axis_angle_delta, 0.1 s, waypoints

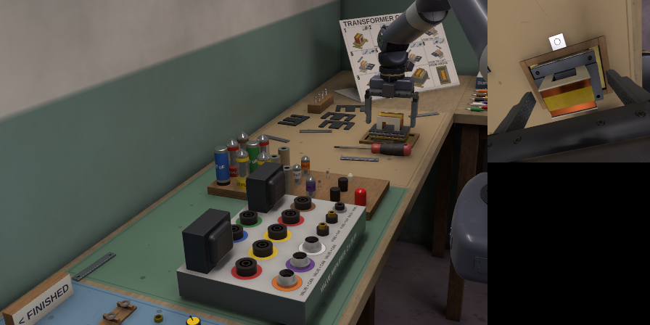R 414 -496 856, 1 0 -100, -100 0 -1, 110. Base. Camera 91 951 1329, 45 -82 -37, -89 -46 -7

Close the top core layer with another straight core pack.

position: -0.1 0.2 4.6; rotation: -0.01 -0.99 -0.12 0.1
base: 0.0 0.0 0.0
